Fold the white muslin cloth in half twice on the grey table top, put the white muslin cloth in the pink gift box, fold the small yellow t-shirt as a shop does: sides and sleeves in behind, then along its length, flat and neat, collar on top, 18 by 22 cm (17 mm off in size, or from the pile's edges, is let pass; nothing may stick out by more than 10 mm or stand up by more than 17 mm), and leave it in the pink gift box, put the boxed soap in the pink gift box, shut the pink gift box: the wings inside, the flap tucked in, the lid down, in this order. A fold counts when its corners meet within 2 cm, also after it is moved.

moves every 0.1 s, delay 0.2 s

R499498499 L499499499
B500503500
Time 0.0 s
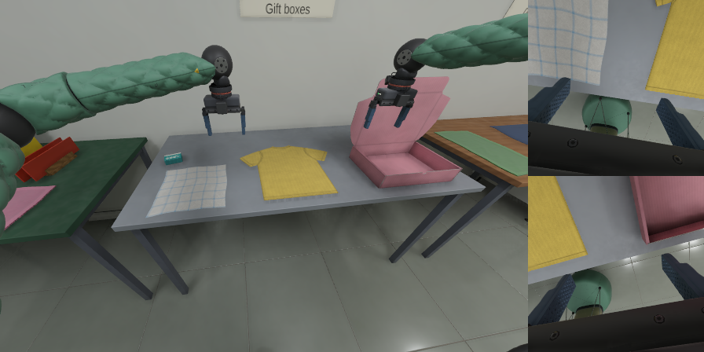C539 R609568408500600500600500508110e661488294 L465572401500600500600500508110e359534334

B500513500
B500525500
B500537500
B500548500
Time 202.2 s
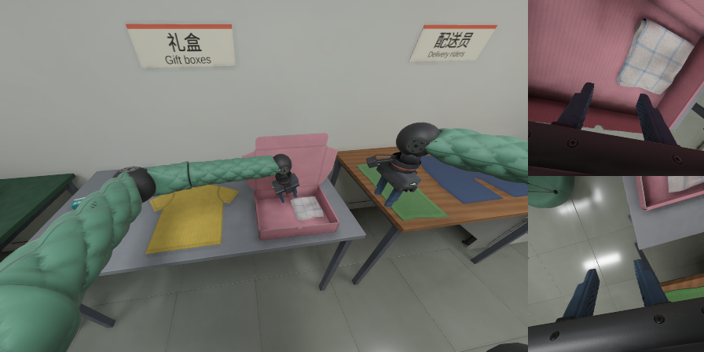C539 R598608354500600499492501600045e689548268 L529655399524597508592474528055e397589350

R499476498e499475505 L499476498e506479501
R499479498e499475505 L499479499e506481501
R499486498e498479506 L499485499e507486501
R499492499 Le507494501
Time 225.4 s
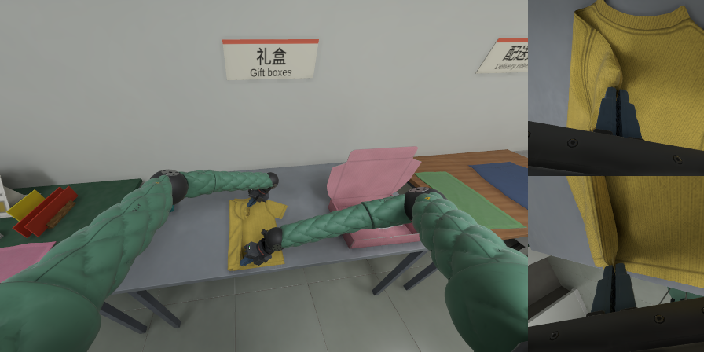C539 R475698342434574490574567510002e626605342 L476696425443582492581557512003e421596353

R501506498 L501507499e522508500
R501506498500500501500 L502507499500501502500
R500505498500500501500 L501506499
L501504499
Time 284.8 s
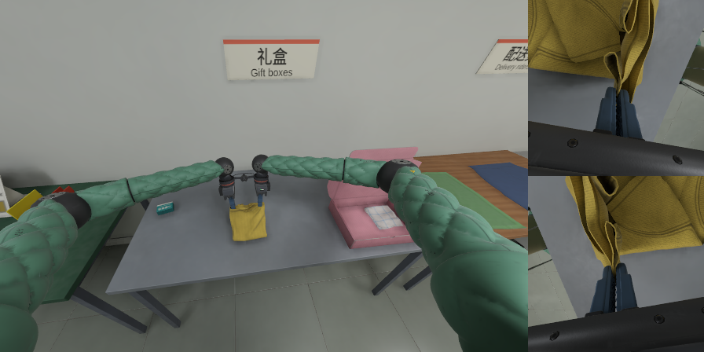C539 R493669402496596471486528595004e605590358 L461669397513596474514472405004e361597327

R498518518493500499500 L498518519494500500500
R498518519493500499500 L497518519493500500500
R498518520494500499500 L498518519493500499500e533509517
R498518520494500499500 L498517520493500499500
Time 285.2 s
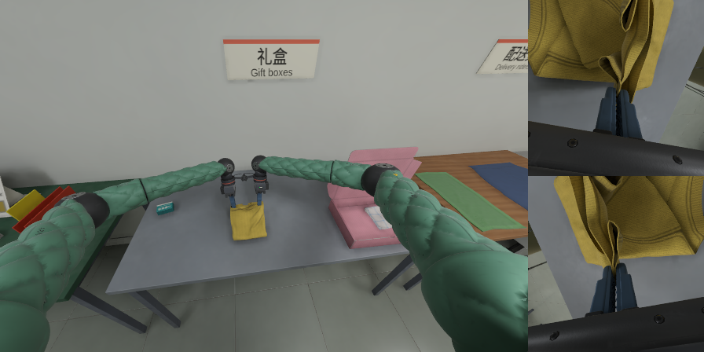C539 R492677410497592462487538592004e595595359 L460678405514592465514463408004e369601331

R498518519493500499500 L498517520494500499500
R498516518494500499500e454511505 L498517518494500499500
R498513514495500499500 L498514514495500500500
R499508509497500499500 L499508509497500500500
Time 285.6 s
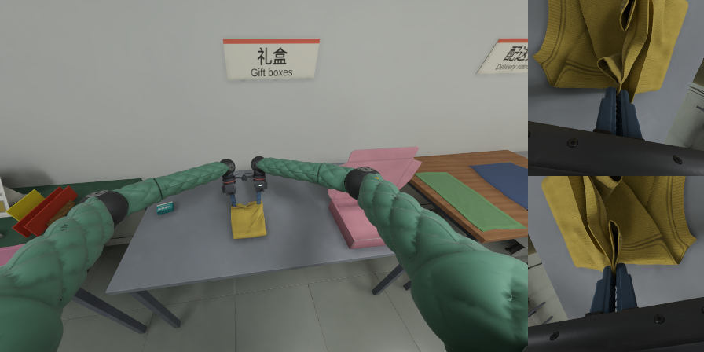C539 R491685418498588453487546588004e585598360 L459685413515589456513454412004e377603335

R500503503 L500502503499500500500
hold
R501498498500500500500 L501498498
hold
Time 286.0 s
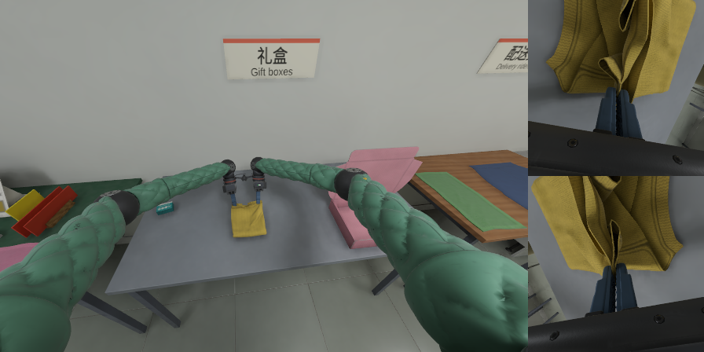C539 R491688421499587450488549586004e576600361 L459688416516587452513450414004e384605337

hold
R501499500 L501499500499500500500
hold
hold
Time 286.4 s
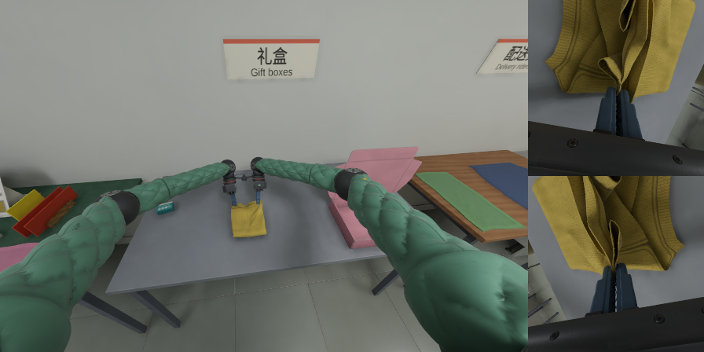C539 R491688422499587450488550586004e576600361 L458688417516586452513450414004e385605338

hold
hold
hold
hold
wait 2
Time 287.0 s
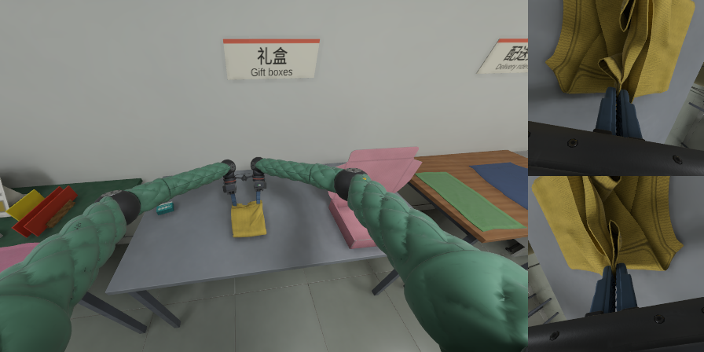C539 R491688422499587450488550586004e576600361 L458688417516586452513450414004e385605338

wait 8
R501499501499500500500 L500499501
R500499504498500500500 L500499505499500500500
R500500507497500500500 L500500508497500500500
R499502509497500499500 L500501510496500500500
R500503510497500499500 L500503509496500500500
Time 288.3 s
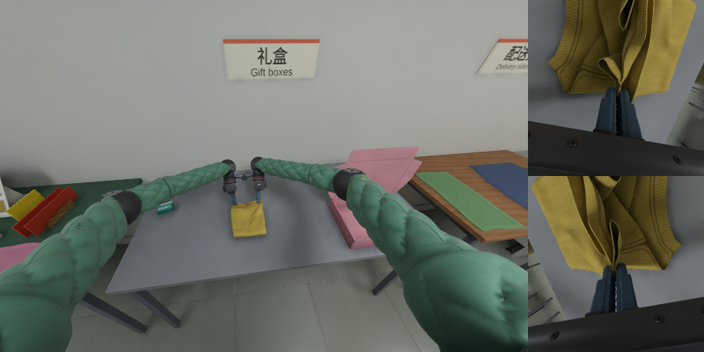C539 R491688423499586448488551585004e572600361 L458688418516586451512449415004e388605339

R499504508496500499500 L500504508497500500500
R500505506496500499500 L500506506497500500500
R500507504497500499500 L500507505497500499500
R501507503497500499500 L500508503496500499500
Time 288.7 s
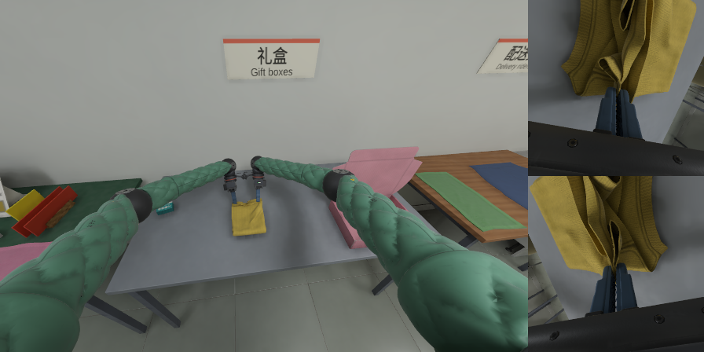C539 R490690427500582443489556582004e562602361 L458690422517583446512444418004e396607342

R501508500496500500500 L500508502496500500500
R501509499496500500500 L500509501496500500500
R502509497496500499500 L500509500496500500500
R502505495497499499500 L501507499497501500500
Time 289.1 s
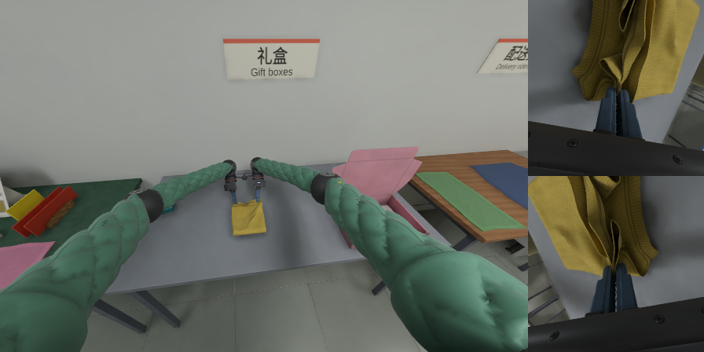C539 R490694429500579439489561578004e551605360 L458695424518579441512439421004e404609344

R502501493498499499500 L501504498498501500500
R503498493499500500500 L501500497499500500500
hold
hold
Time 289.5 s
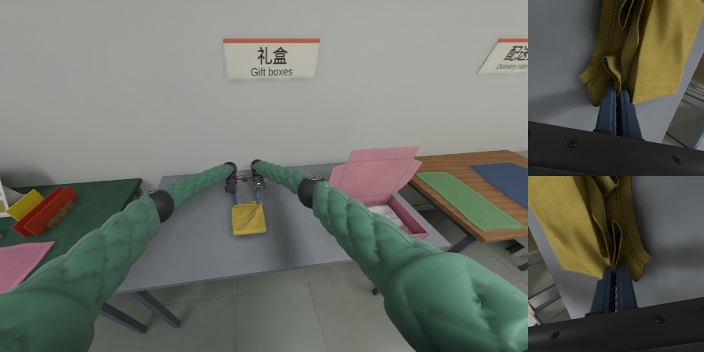C539 R490697429501576435489564576004e542606358 L458698425517576438511436424004e410610344

hold
hold
hold
hold
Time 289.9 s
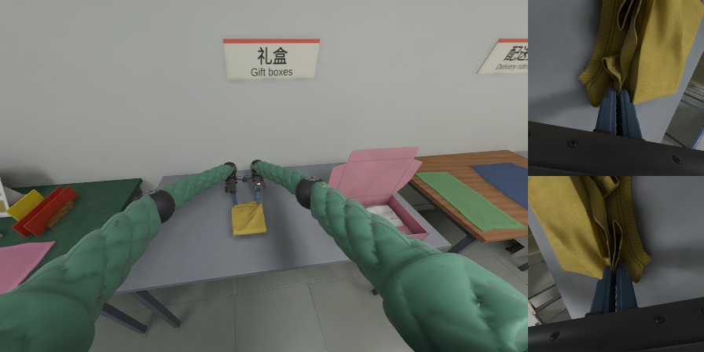C539 R490698430501576435489565575004e542607358 L458698425518576438511436424004e410610344

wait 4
R503496492 L501500497499500500500
L501501497498500500500
L501501497
hold
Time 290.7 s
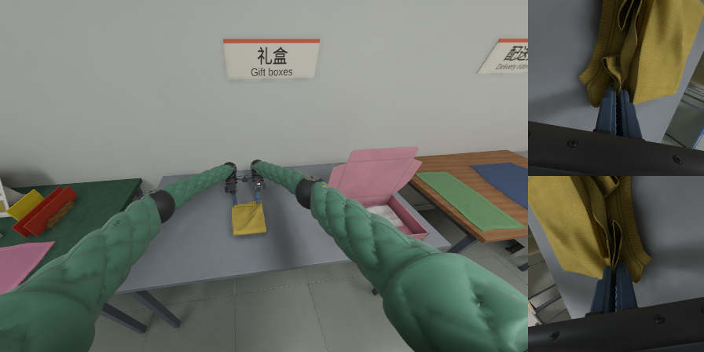C539 R490697429501576435489565576004e543607358 L458698425518576437511435425004e412611345

hold
hold
hold
hold
R503497493500500500510 L501498497500500500510
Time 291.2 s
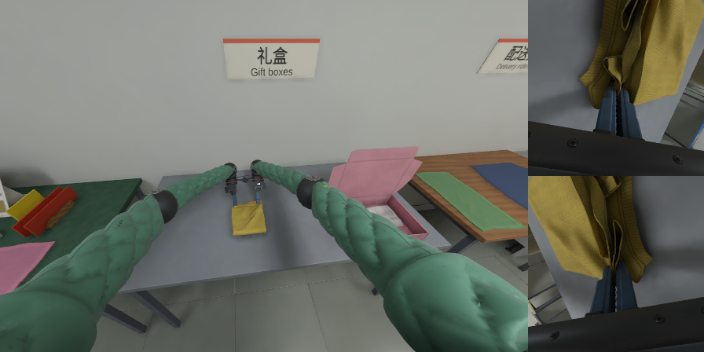C539 R490697429501576435489565575004e543607358 L458699424518575437511434425004e412611345

R503496492500500500505 L501497496500500500506
R503495491 L501497495
R503495492 L501497496
R502496493500500500497 L501497496500500500504
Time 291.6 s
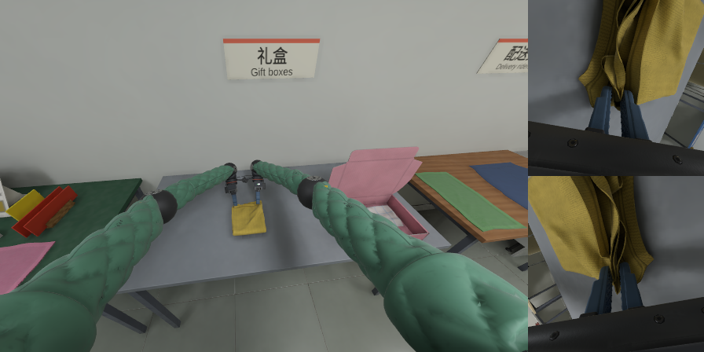C539 R490697429501576435489565575014e544607358 L458698424518575437511434425011e412611344

R502496494500500500505 L501497496
hold
hold
hold
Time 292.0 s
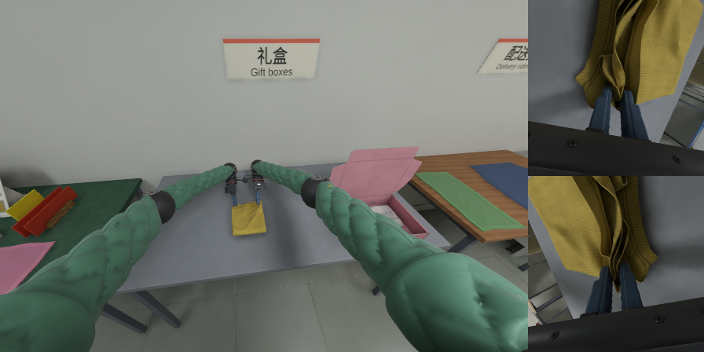C539 R490697428501576435489565575013e547607359 L458698423518575437511434425013e410611344

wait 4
R501496498502500500500 L500496501501500500500
R501494502503500500500 L499494505503500500500
R501491506504500501500 L499491508505500501500
R500489508506500501500 L499490510506500501500
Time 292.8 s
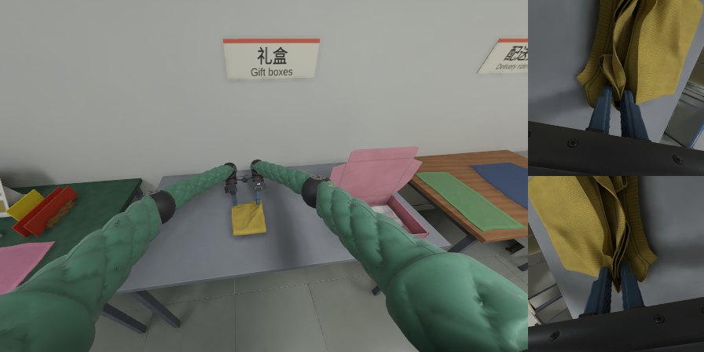C539 R490696429501577436489563577013e547606359 L458697425518576438511436424013e410610344

R501487509508500501500 L499488511507500501500e517490508
R501487508509500501500 L498487510508500501500e510489507
R501487506509500502500e501491502 L498486507510500502500
R502487502510500502500e509491504 L498487501510500502500
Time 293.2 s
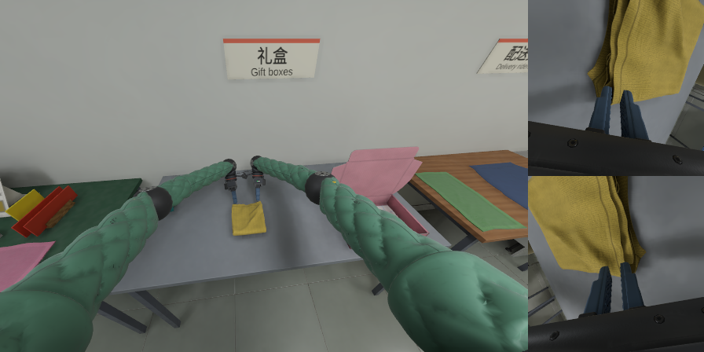C539 R490692434500583444488555583013e553602361 L457693430517582445512443418013e406605345

R504487499511500502500e518492503 L497487498511500502500
R505487498511501502500 L496487497511500501500
R507487497511501502500 L495487496511500501500
R507486496510500502500 L496486495510500501500
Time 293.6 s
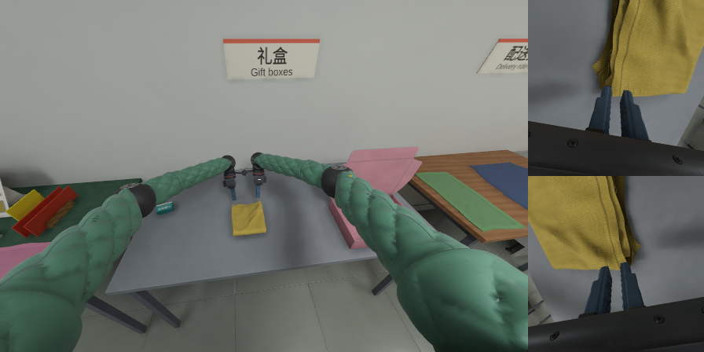C539 R491687435498591458487542590013e568597362 L455689430514590459513457411013e393602342

R508486496510500501500 L495486494510500501500
R507486496509500501500 L495486494509500501500
R506489495506500501500 L496489495507500501500
R504492496504500501500 L498492496504500501500
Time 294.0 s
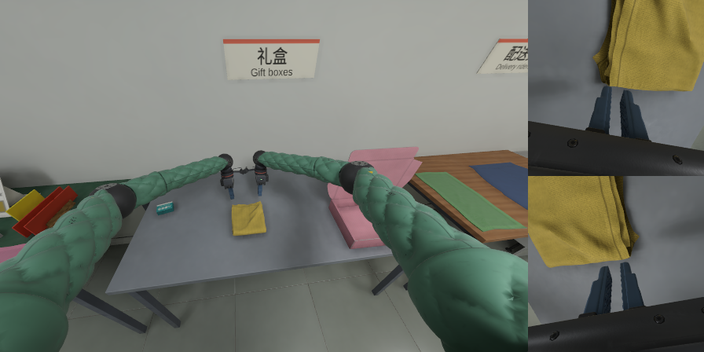C539 R493682434496596471487528595013e582593362 L453684428513595472514471405013e380599338

hold
hold
L501498499
hold
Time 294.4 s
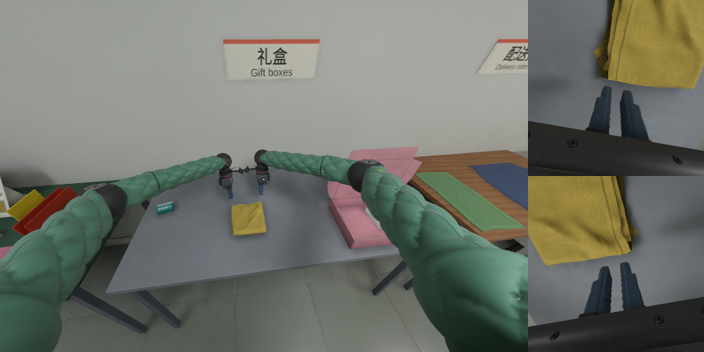C539 R494681434495597475487524596013e586592362 L452682428512596476514474404013e378598337

R501498498
hold
hold
R501498498 L501498498
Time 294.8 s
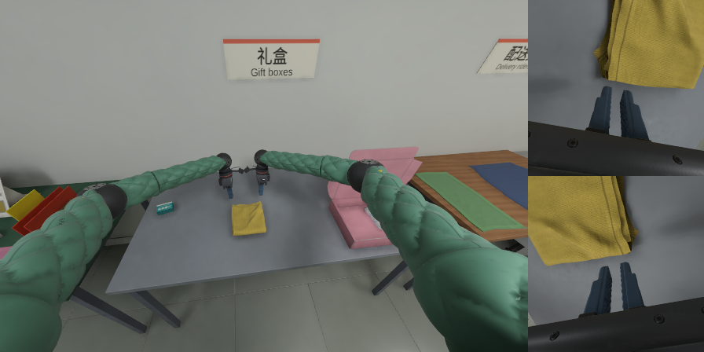C539 R494681433495597475487524596013e586592362 L452682428512596475514474404013e377598337

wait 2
R501498499
hold
R500502500501500500507 L501501500502500501508
R497510500504499498500 L503507501504500502500
R495516501505499497508 L505513501505500504515
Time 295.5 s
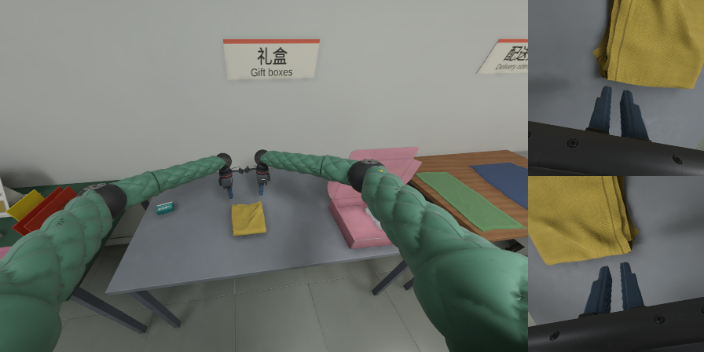C539 R495681433495597475487524596013e586592362 L452682428512596476514474404013e377598337

R494516501505499497500e477508502 L506515502505501505500
R495516502506499497508e478507502 L506515503505501505508
R496516502506499497500e478508501 L505514502505501504500
R497513501505499498500 L505510501504500503500
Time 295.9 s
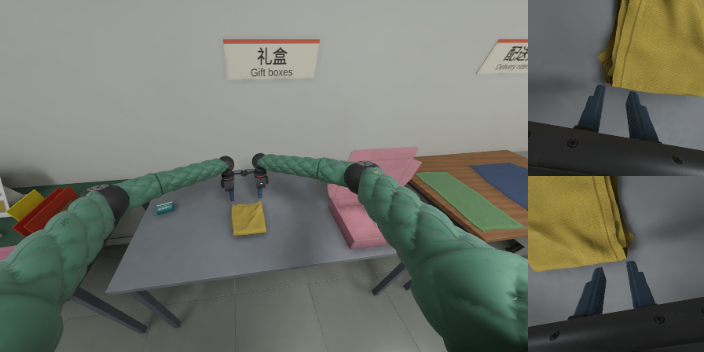C539 R492687434499598481486519597036e582593362 L454688429506598482514481403036e380599338

L503504500502500502500
R500499499 L501500499
hold
hold
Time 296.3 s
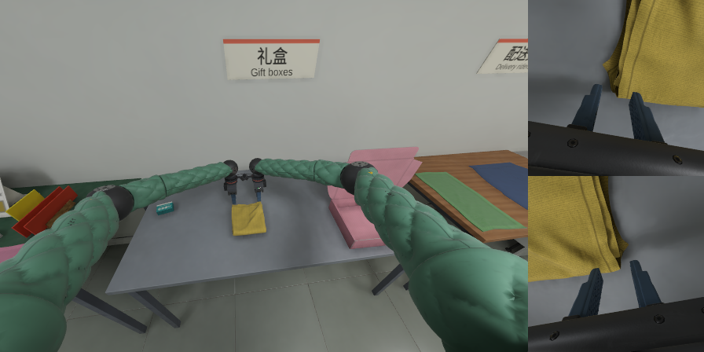C539 R491692435502599487485514598036e581594362 L455692430503599486515486402036e381600338

hold
hold
R501499500
L501499499
hold
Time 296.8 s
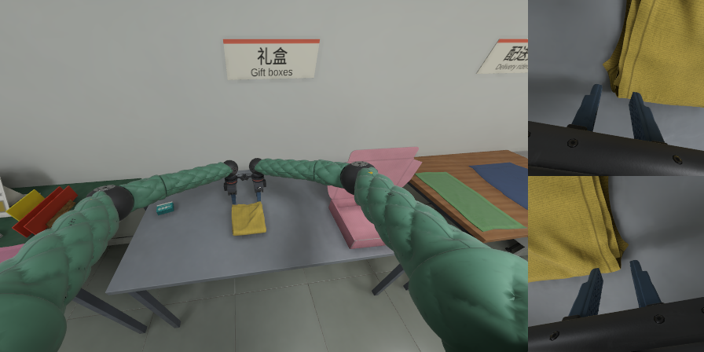C539 R491692435502599487485514598036e580594362 L455692430502599486514486402036e381600338

hold
hold
R500502498 L500502499
R501507498 L500506498501500500500
R501511497 L500511496
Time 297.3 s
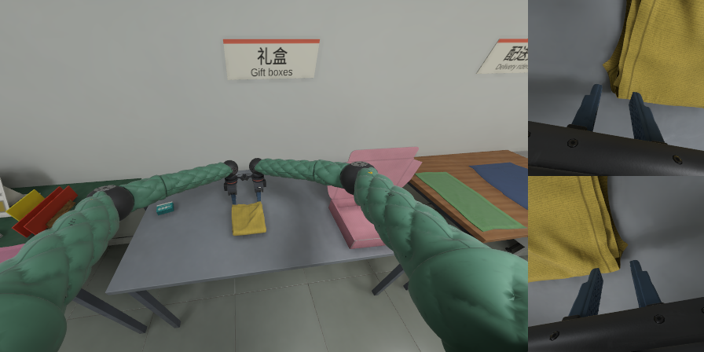C539 R491693435502599487485513598036e580594362 L455693430502599486514486402036e382601338

R502513497501501500500 L499513496501500501500
R501515496 L499515496e514509503
R502514497 L500513497
R501510497 L500509497501500500500
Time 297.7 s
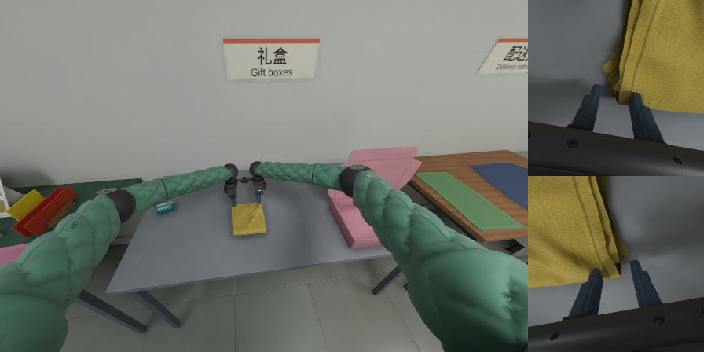C539 R491698434502599487486513598036e580597362 L455698429502599487514487402036e382603337

R501506498501500500500 L500506497
L500502498
hold
hold
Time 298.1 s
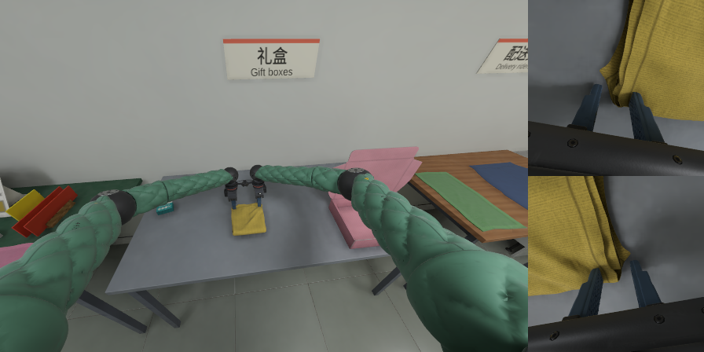C539 R491702434502599488486512598036e579600361 L455702428502599488514488402036e382604337

R501499499
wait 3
L500499499
R500499498 L500500499
R501500498 L501501498
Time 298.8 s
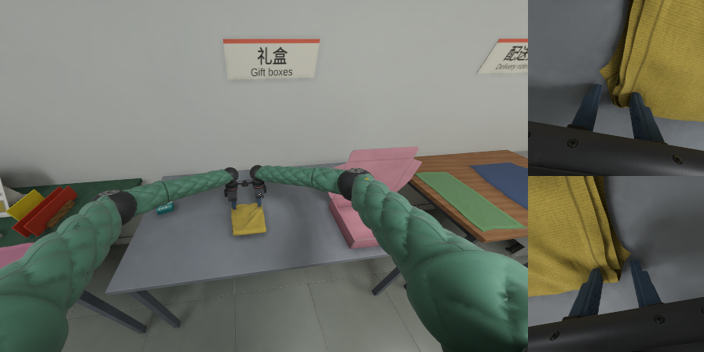C539 R492702434502599488486512598036e579600361 L455702428502599488514488402036e382604337

R501501499
L501500499
R500500499
hold
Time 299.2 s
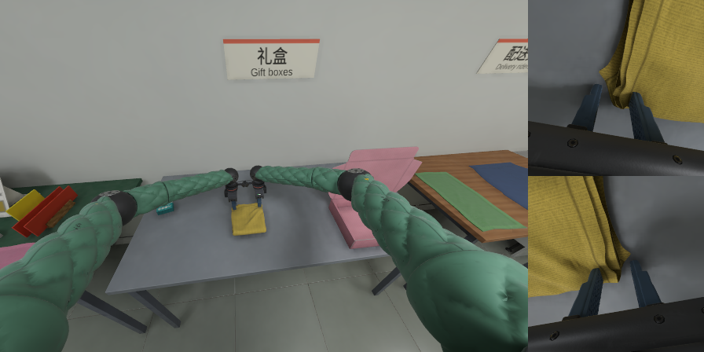C539 R492703434502599488486512598036e579600361 L455703428502599488514488402036e383605337

hold
R501499498 L500500498
R501500498
hold
L501499499
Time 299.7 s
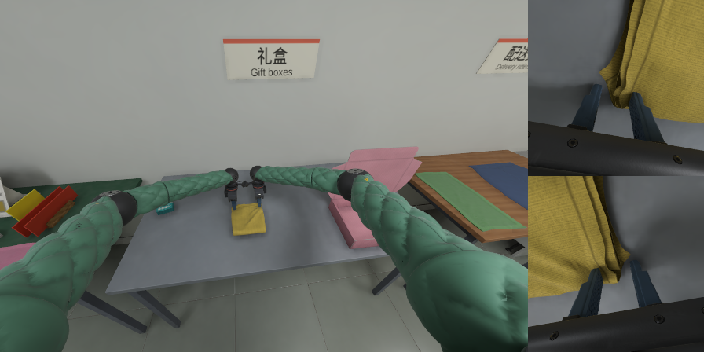C539 R492703434502599488486512598036e579600361 L455703428502599488514488402036e383605337

R500499499
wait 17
R501499499500500500500
R501500499498500500500 L501500499498500500500
R500501498496500500497 L501501499496501500497
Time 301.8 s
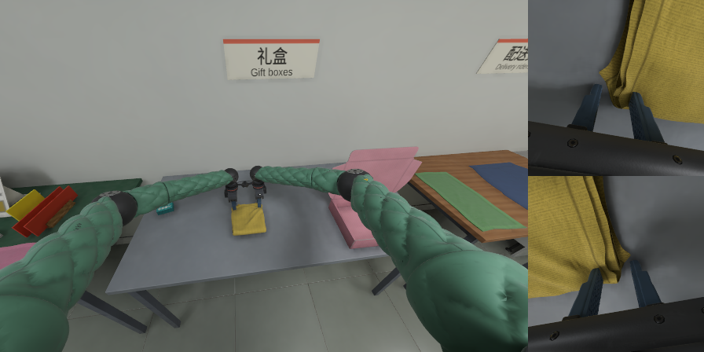C539 R491703434502599488486512598036e579600361 L455703428502599488514488402036e383605337

R500501498496500500500 L501501498496501500500
R502500498497500499495 L501500497497500500495
R502500497498500499500 L501500497498500500496
R502501496498500500500 L500500497498500500495
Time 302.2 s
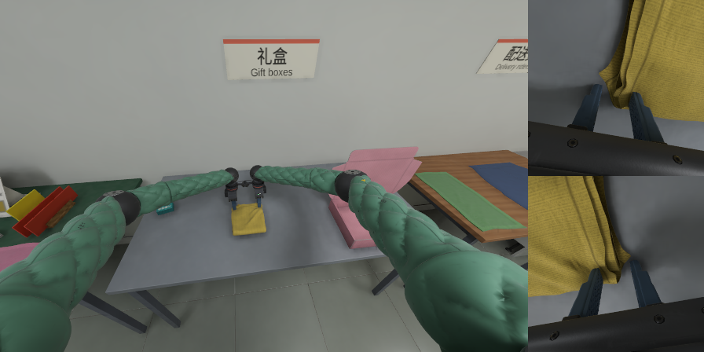C539 R491704434502599483486517598036e576601361 L455704428502599483514483402032e385606338

R502501495497500500500 L500500497497500499500
R502500496496500499495 L501500497497500499496
R502500496496500499500 L501500496497500500500
R501500496496500499495 L501500496496500500496
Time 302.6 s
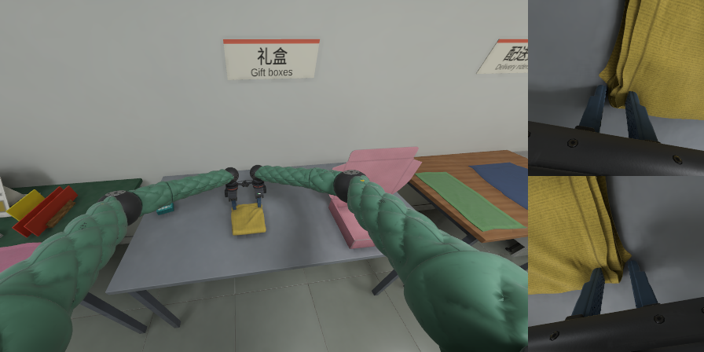C539 R491704433503598480486520597026e575602361 L455704427503598479514479403023e386606339

R501501495495500499500 L501500496496500500500
R501500496495500499497 L501500497496500500500
L501500497497500500500
R501500497498500500497
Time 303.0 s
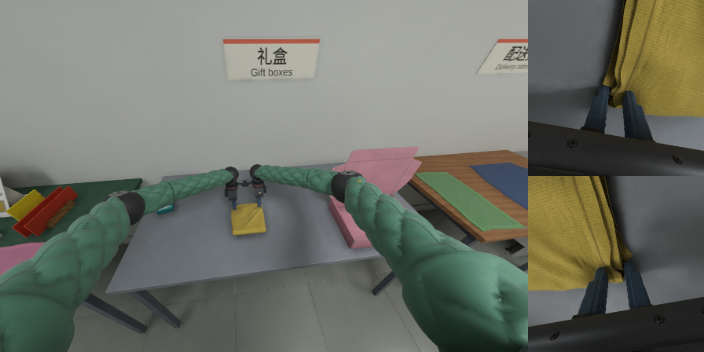C539 R492703432504596474486526595019e572603361 L455703426503597474514474404020e388607339

R501500497499500500490
R501500498
R501499499500500500510
hold
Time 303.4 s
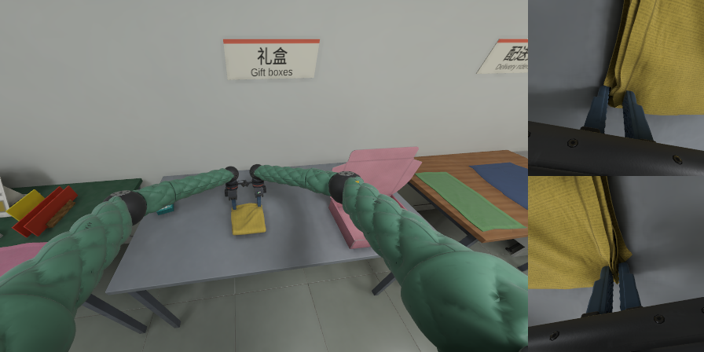C539 R492704431504596471487529595009e571603361 L455703426504596472514472405020e389607339

hold
hold
hold
hold
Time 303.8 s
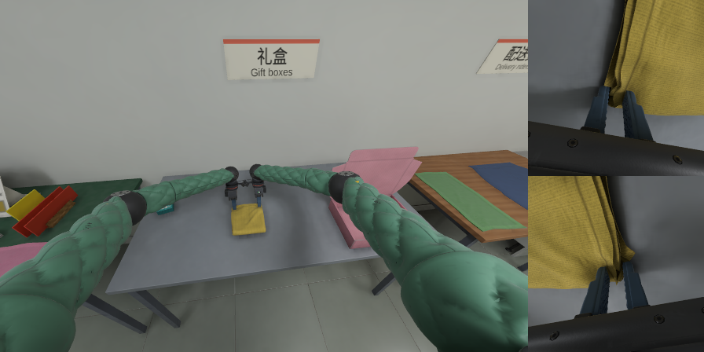C539 R492703432504596471486529595018e571603361 L455703426504596472514472405019e389607339

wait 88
R502501499500500500497 L501500498499500500496
R502501498499500500500 L501500496497500499500
R502500497498500499495 L501500495496500499495
R502499497497500499496 L500500495495500499500
R502499497496500499496 L501500496495500499495
R502499497496500499500 L501499496496500500500
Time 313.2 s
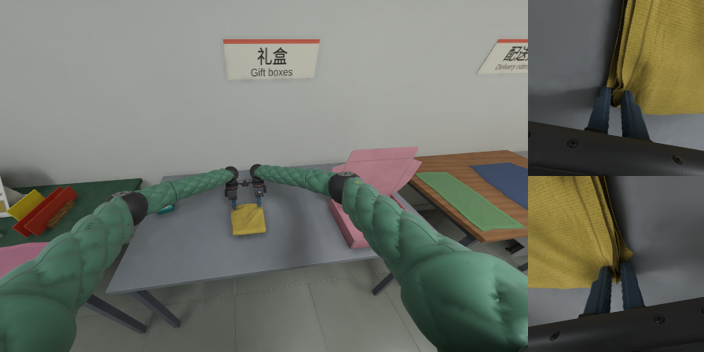C539 R492703431504595470486530594013e571603361 L455703426505595469514469406015e390607340

R501499496496500499497 L501499496497500500497
L501499497498500500500
R501499497499500500497 L501499498498500500497
hold
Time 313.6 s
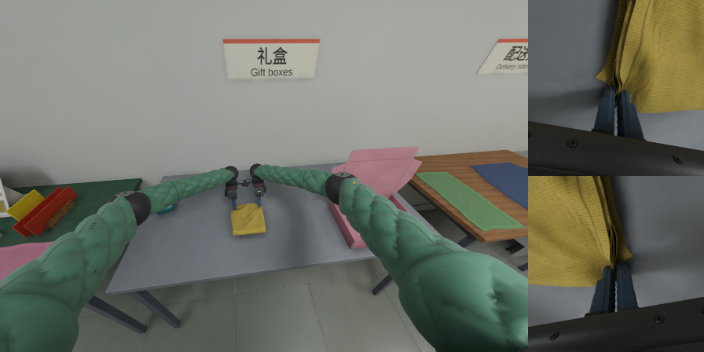C539 R492703430505593464487537592004e568604360 L455703424505593463513463408006e392608340

hold
R502500499
hold
R501500498500500499504 L501500498501500500504
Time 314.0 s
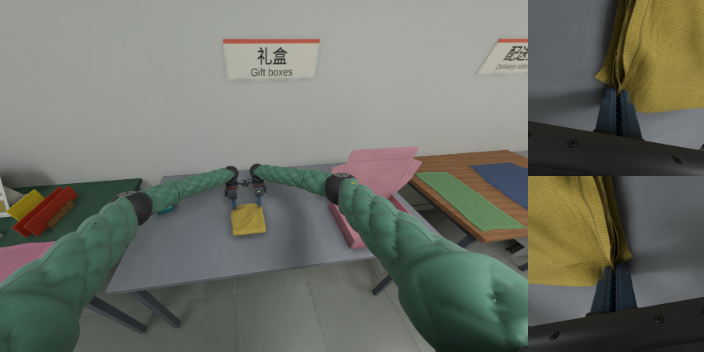C539 R492703430505593463487537592003e568604360 L455703424505592462513461409003e393608340

hold
L500500499
hold
R502501499
hold
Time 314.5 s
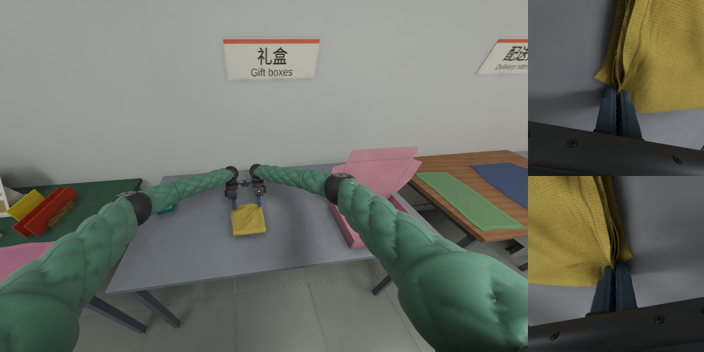C539 R492703430505593463487537592003e567604361 L455703424506592462513462409004e393608340

hold
R502497498500500500500 L501496498500501500500
R502493497 L501492497
R501487496499500500500 L501487497499500500500
R501482496 L501482497
R501480496498500500500 L501480496499500500500
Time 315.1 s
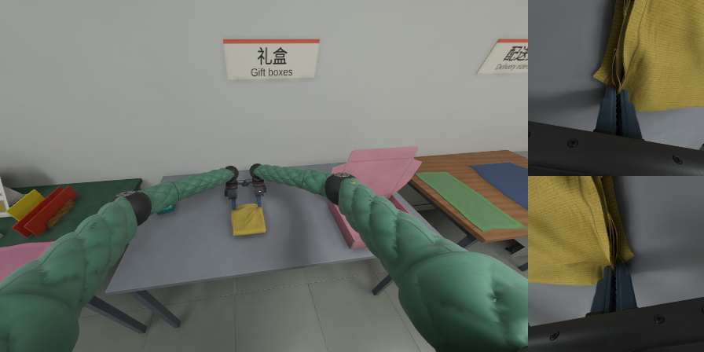C539 R492702429505593463487538592003e569603360 L455702423505592462513462409003e391607340

R501482495 L501482495499500500500
R501486496 L501487496
R501491497499500500500 L501491497499500500500
R501495498 L501495498
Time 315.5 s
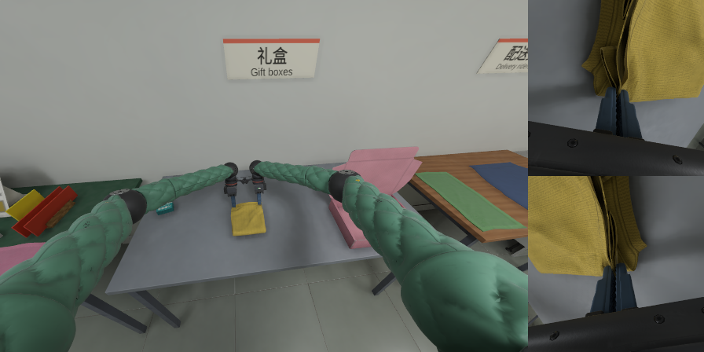C539 R492696428505592461487539591003e572601361 L455696422506592461513460409003e389605340

hold
hold
hold
hold
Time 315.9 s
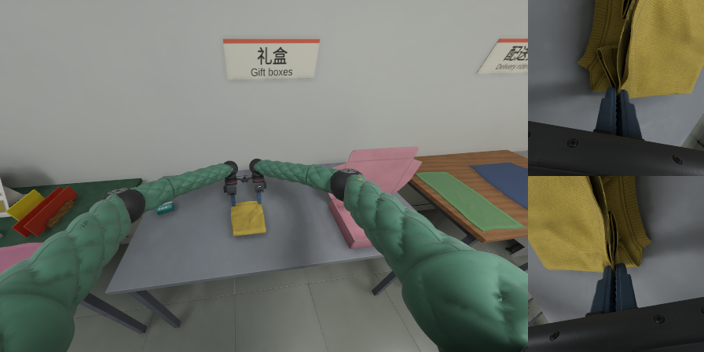C539 R492694428505592460487540591003e572601361 L456694422506591460513459409003e388605340

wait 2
R501499499
R501500499499500499500 L501499499499500500500
R500502499496500499500 L501501500496500500500
R500503499493500499500 L501504501494500499500
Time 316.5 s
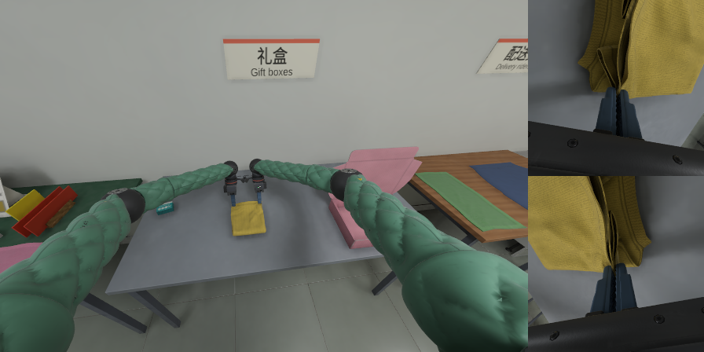C539 R493694428506591460487541590003e572601361 L456694422506591459513459410003e388605340

R500505499491500498500 L501506501491500499500
R500506499490499498500 L501507502490500499500
R500506499489499498500 L501507502489500499500
R502505498490500498500 L501506501490500499500
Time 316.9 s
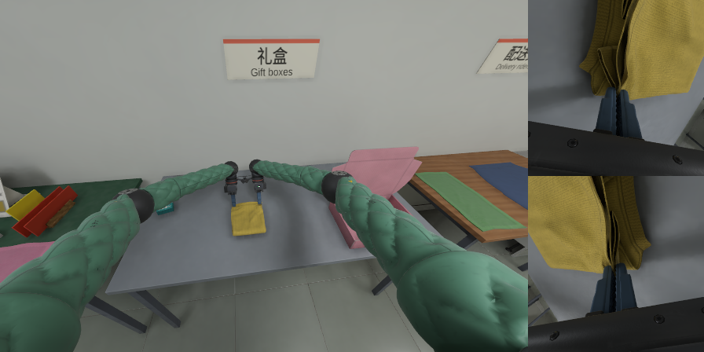C539 R492697428508586449488552585003e561604361 L456696423507586449512448415003e398607342

R501503496493500499500 L501503499493500499500
R502501495495500499500 L501500498495500499500
L500499498498500500500
hold
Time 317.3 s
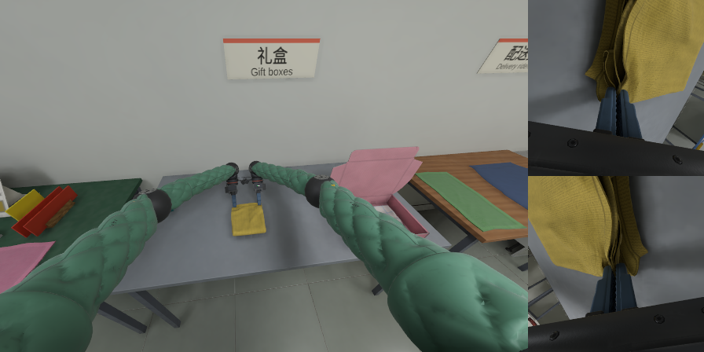C539 R492699428509579440489561578003e550606359 L456699423509579440511439421003e407609344

hold
L501498498
hold
hold
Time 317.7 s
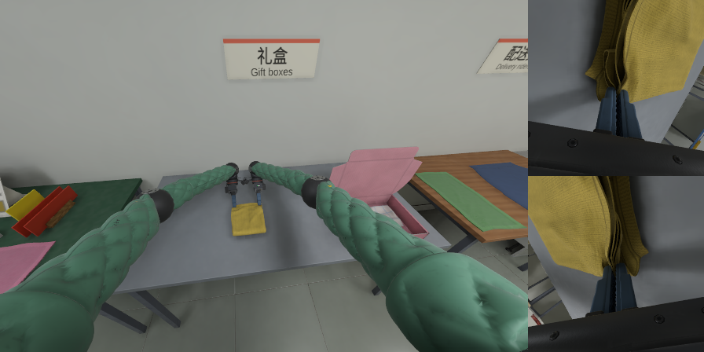C539 R492699428510578439489562578003e547607359 L456699424509579439511438422003e409610344

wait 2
R502497495500500500510 L501498497500500500510
R502497494500500500506 L501497496500500500506
L501497496
R501497495 L502497496
